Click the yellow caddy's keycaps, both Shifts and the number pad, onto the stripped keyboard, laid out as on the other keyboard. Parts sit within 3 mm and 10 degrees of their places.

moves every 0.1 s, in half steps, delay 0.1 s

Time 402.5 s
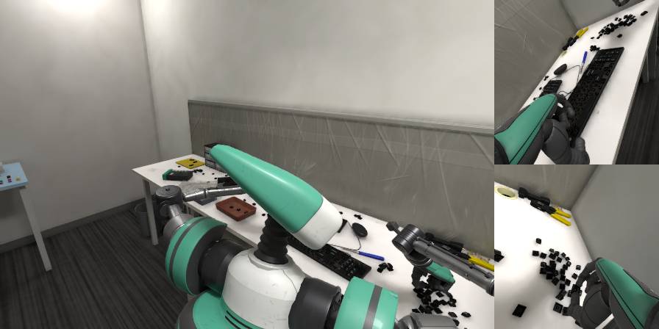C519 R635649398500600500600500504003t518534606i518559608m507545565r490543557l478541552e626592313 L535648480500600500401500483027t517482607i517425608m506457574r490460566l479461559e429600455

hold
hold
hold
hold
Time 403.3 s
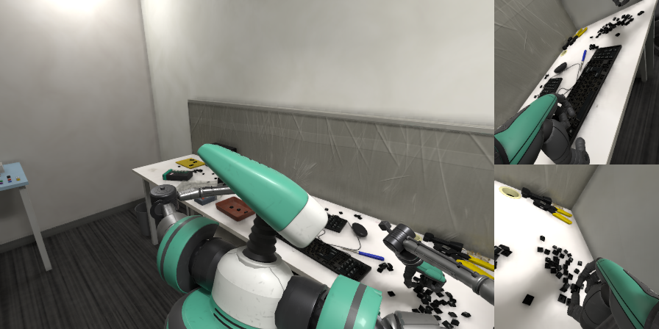C519 R629649398500600500600500503003t518534606i518559608m507545565r490543557l478541552e622592313 L530648481500600500401500484027t517482607i517425608m506457574r490460566l479461559e426600457

hold
hold
R492500511500508500500
R483502524500518500500
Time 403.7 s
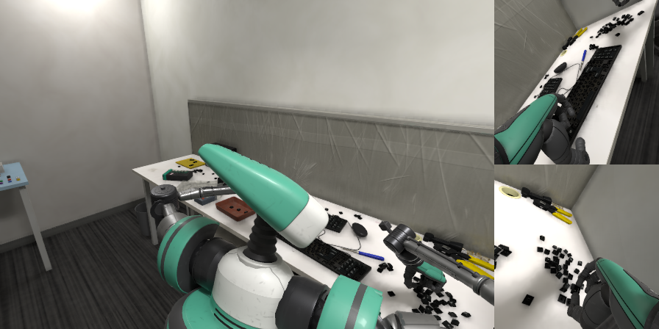C519 R629649398500600500600500503004t518533607i519559607m507545565r490543557l478541552e622592313 L531648481500600500401500484027t517482607i517425608m506457574r490460566l479461559e426601457

R468506548500534500500
R456508567500548500500
R442516588498560501500e481474660
R434524599499564503500e461486670
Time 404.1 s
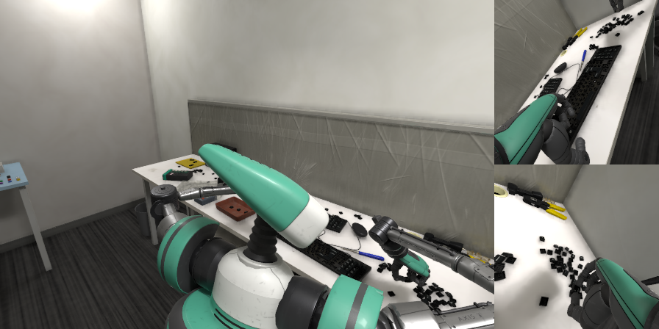C519 R624650407500600500598500480004t518533607i519559607m507545565r490543557l479541552e622588331 L531648481500600500401500484027t517482607i517425608m506457574r490460566l479461559e426600457

R429534603501560502500e442494667
R430540601503554501500e428500649
R439544587505548502500e433514615
R451542572511542503500e449528580
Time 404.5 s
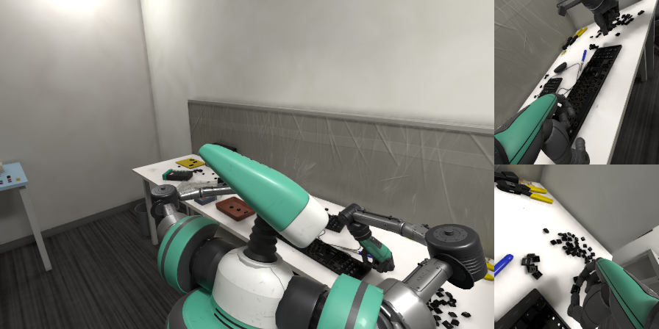C519 R610657428500600499580500440004t518533607i519559607m507545565r490543557l479541552e611586366 L531648481500600500401500484027t517482607i517425608m506457574r490460566l479461559e426601457

R470534547513532504500e473528543
R484524526512520505500e488516520
R495510512508510503500e496506506
R497502504
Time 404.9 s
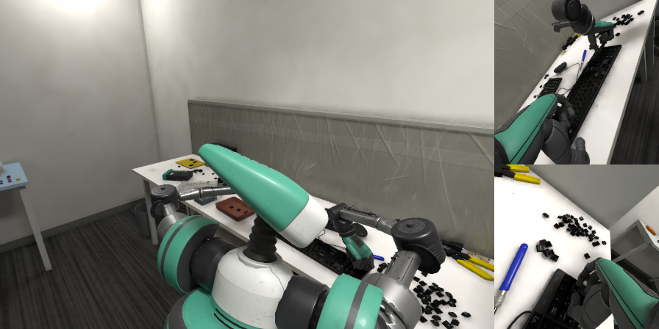C519 R602665440498600507563506422004t518533607i519559607m507545565r490543557l479541552e604591377 L531649481500600500401500484027t517482607i517425608m506457574r490460566l479461559e426601457

hold
hold
hold
hold
R501504497498498501500
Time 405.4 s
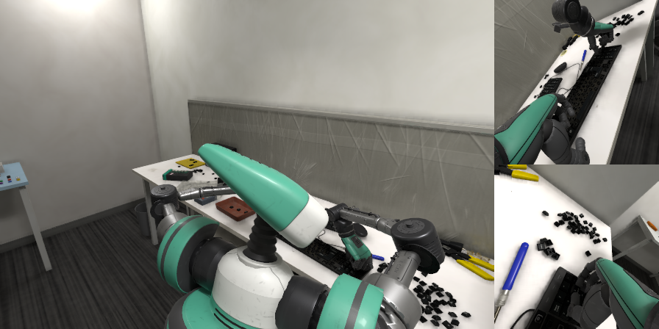C519 R602665440498600508562508422004t518533607i519559607m507545565r490543557l478541552e604591378 L531648481500600500401500484027t517482607i517425608m506457574r490460566l479461559e426600457

R503508496
R504512498498498501500
R502512499
Rt500504498i500497499
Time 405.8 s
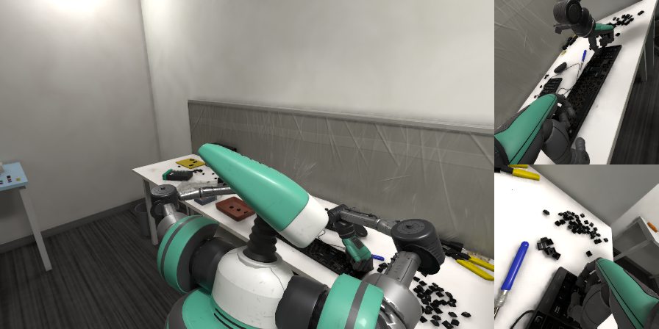C519 R602666440497600507563507422004t518533607i519559607m507545565r490543557l478541552e604592378 L531648481500600500401500484027t517482607i517425608m506457574r490460566l479461559e426600457

hold
R499502498
hold
hold
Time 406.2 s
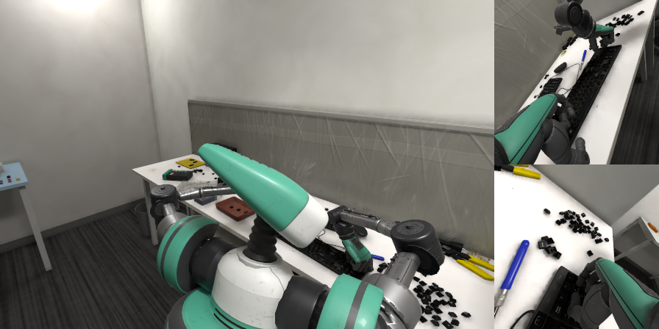C519 R602667440497600507563507422003t518534606i518559607m507545565r490543557l478541552e604592378 L531648481500600500401500484027t517482607i517425608m506457574r490460566l479461559e426600457

R500496500
R498492501
hold
R500500500
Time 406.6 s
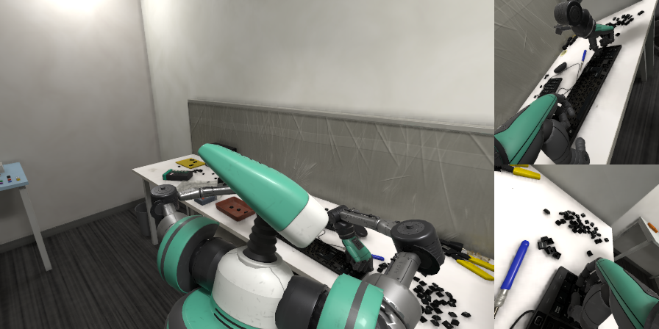C519 R602667440497600507563507422003t518534606i518559607m507545565r490543557l479541552e604592378 L531648481500600500401500484027t517482607i517425608m506457574r490460566l479461559e426600457

R500504500
R500506500
hold
R499504498
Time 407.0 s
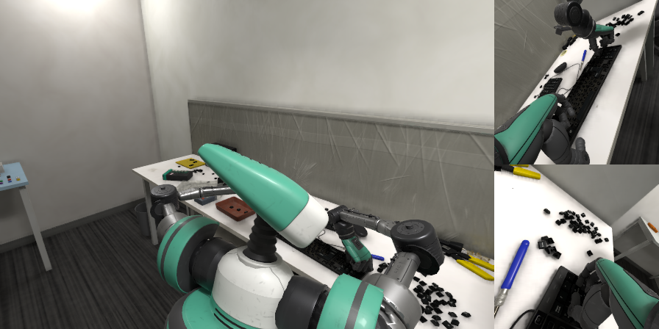C519 R602667440497600507563507422003t517534606i518559607m507545565r490543557l478541552e604592378 L531648481500600500401500484027t517482607i517425608m506457574r490460566l479461559e426600457

hold
hold
R500500500t500502500i500497499
Rt500501500i500499500
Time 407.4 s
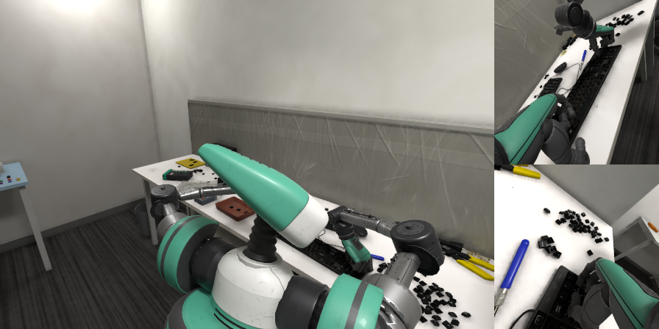C519 R602668440497600507563507422003t518534606i518559607m507545565r490543557l478541552e604592378 L531648481500600500401500484027t517482607i517425608m506457574r490460566l479461559e426600457

Rt500499500i500501500
Rt500498500
Rt500497500i500502499
Rt500497500i500502499
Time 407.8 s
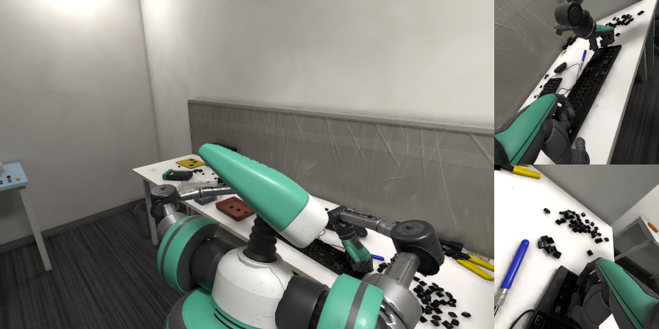C519 R602667440497600507563507422005t517533605i518561608m507545565r490543557l478541552e604592378 L531648481500600500401500484027t517482607i517425608m506457574r490460566l479461559e426600457

Rt500497501i500503500
Rt500497501i500502500
Rt500497501
Rt500497502
hold
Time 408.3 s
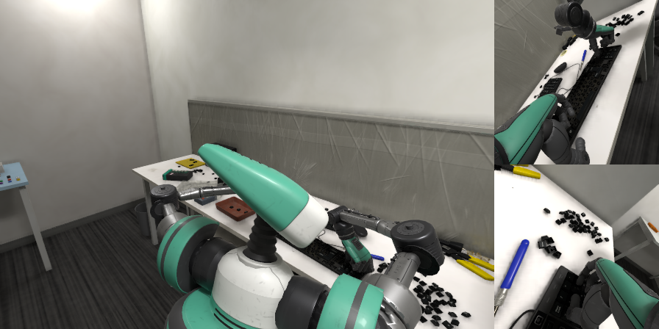C519 R602667440497600507563507422010t517530605i518564607m507545565r490543557l479541552e604592378 L531648481500600500401500484027t517482607i517425608m506457574r490460566l479461559e426600457

hold
R500488500
R502478499497500499500
R504480495489500492500m500500501r500500501l500500501
R506490490479500486500t500501500m500499505r500500503l500499504
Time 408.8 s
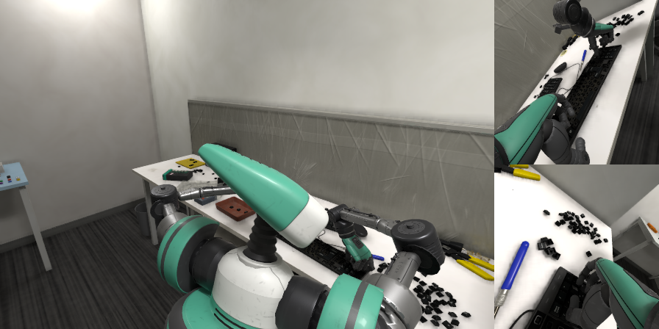C519 R602665440497600507563507422011t517528607i518564607m507545565r490543557l479541552e604591378 L531648481500600500401500484027t517482607i517425608m506457574r490460566l479461559e426600457

R508498489476500483500m500499507r500500504l500499503
R509502491478500487500r500498505
R504506495487500491500m500500504r500499503l500500502
R500508500m500500503
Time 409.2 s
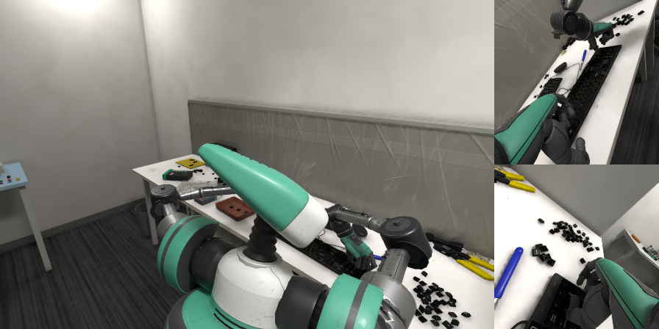C519 R604664438507600493563491423010t518529607i518564607m507543570r490542560l478540555e599593383 L531648481500600500401500484027t517482607i517425608m506457574r490460566l479461559e426600457

R496508502r500500502
R496506502r500500502l501500502
R497506504
R497506504r500499501
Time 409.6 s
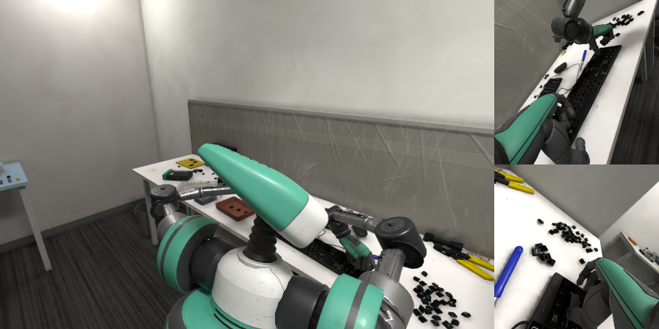C519 R604665438509599489563486423009t517530606i518564607m507543574r490541564l478540557e598594384 L531648481500600500401500484027t517482607i517425608m506457574r490460566l479461559e426600457

R497506504r500499501l500500501
R498506501l500499501
R498504501
hold
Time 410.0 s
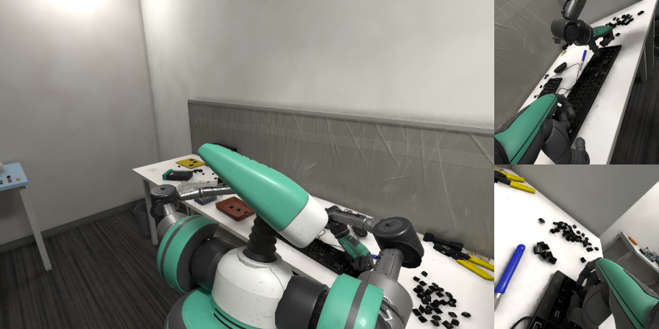C519 R603666438509599489563486423009t517530606i518564607m507543574r490540565l478539559e597595385 L531648481500600500401500484027t517482607i517425608m506457574r490460566l479461559e426600457

R500494500
R498488501t501499502
R492486502t500499501
R485492506
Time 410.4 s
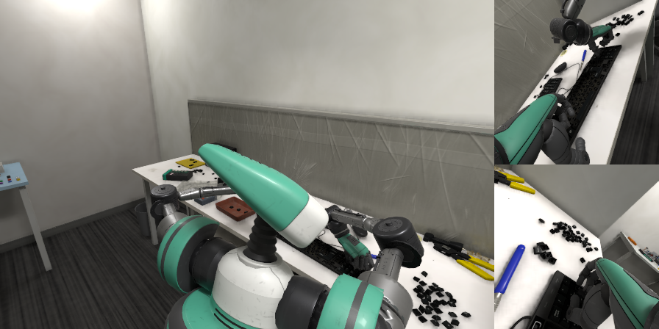C519 R603665439509599489562486423010t518529607i518564607m507543574r490540565l478539559e597594385 L531648481500600500401500484027t517482607i517425608m506457574r490460566l479461559e426600457

R488496504t500500499
Rt500501499r500500501
hold
hold
R506500495501500502500t499494500i499506500e504492495
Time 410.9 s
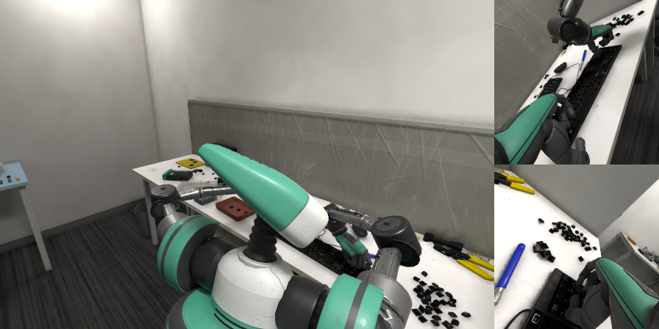C519 R601664439509599489563486423010t518529606i518564607m507543574r490540566l478539559e596594386 L531648481500600500401500484027t517482607i517425608m506457574r490460566l479461559e426600457

R512500489504500503500t499489501i498512500
R517500485505500504500t499490501
R519498484505500506500t499494500
R519500484505500506500
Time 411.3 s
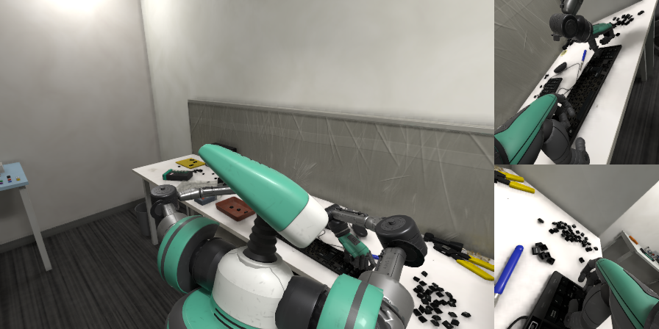C519 R603664438508599491563488423021t517522607i517572607m507543574r490540566l478539559e599592383 L531648481500600500401500484027t517482607i517425608m506457574r490460566l479461559e426601457

R517502485506500504500
R512506487
R506512495501500502500
R504518498
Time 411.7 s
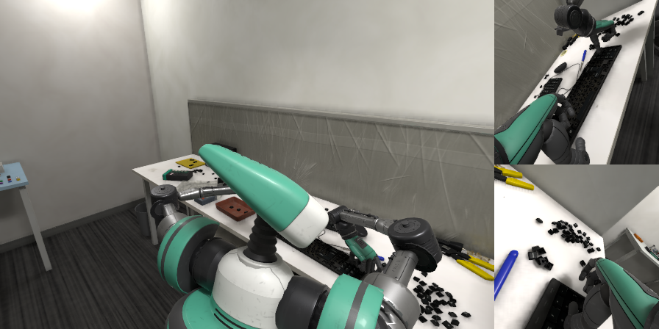C519 R606664435504600495563493423027t516518607i516576607m507543574r490540566l478539559e603591379 L531648481500600500401500484027t517482607i517425608m506457574r490460566l479461559e426601457

R502524499
R499532498
R501540497
R503542496t501498501
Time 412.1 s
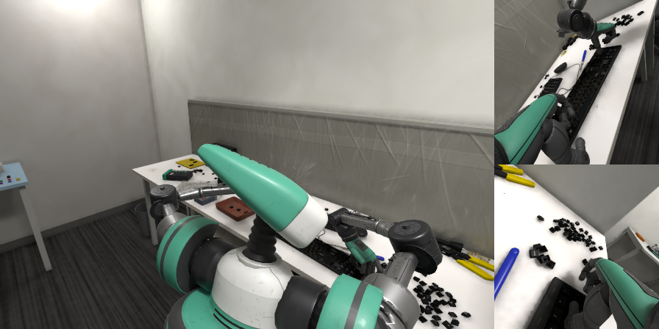C519 R606667435504600496563495423025t516520606i516576607m507543574r490540566l478539559e603593379 L530648481500600500401500484027t517482607i517425608m506457574r490460566l479461559e426600457

R503540496t501497501
Rt501496502
Rt502495502
R502536495t502499502i500498500
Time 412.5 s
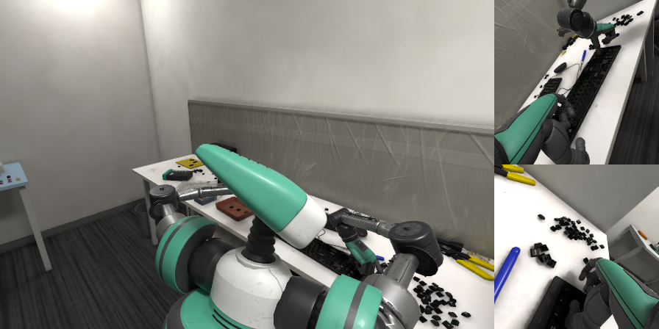C519 R606667435503600498563497422024t515521605i516576607m507543574r490540566l478539559e604593378 L530648480500600500401500484027t517482607i517425608m506457574r490460566l479461559e426601457

R502526495t502505502i501492501
R502510495i501496501e491498509
R502482495t501505500i501495498m500500499r500500498l501500499e491482505
R496452497495498496500t502514497i502489494m500500497r500500497l501501498e487460500
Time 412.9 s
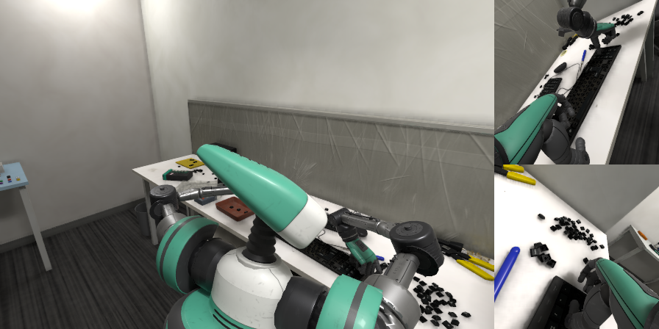C519 R606667435502600497563497423020t516522605i517570608m507543574r490540566l478539559e604593378 L530649481500600500401500484027t517482607i517425608m506457574r490460566l479461559e426601457

R476428506502484499500t502520493i503481491r500500497l501500497e487442491
R454422510506468504500t502519493i503483493m500500497r500500497l501500497e490440485
R438440514505458506500t500491503i499504505m500500503r500500502l500500502e490454489
R437458517502456504500t500488506e486464494
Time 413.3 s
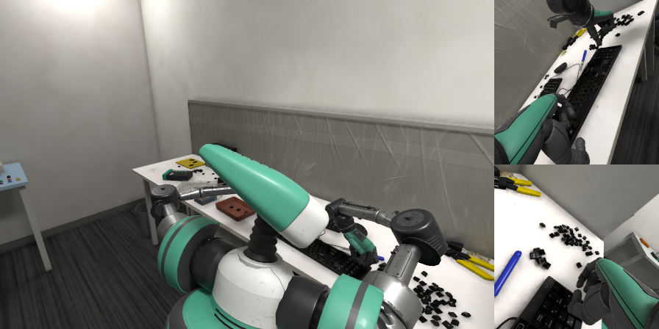C519 R602655436502600499572498430000t518541601i520554600m507543571r490540563l479539557e602583376 L531648481500600500401500484027t517482607i517425608m506457574r490460566l479461559e426601457

R449476515501464502500t500490504m499500502r500500502l500500502
R467490510500476500500m499500501r500500501l500500501
R485492506t500499500
hold
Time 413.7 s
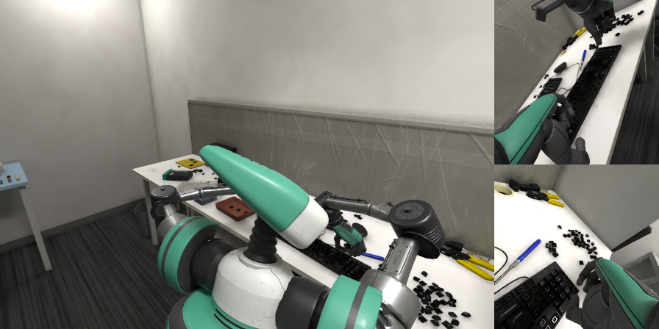C519 R592649439500600500586500449009t518530606i518564608m506543574r490540565l479539559e600578376 L531649481500600500401500484027t517482607i517425608m506457574r490460566l479461559e426601457

hold
hold
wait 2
B500501500
B501505499
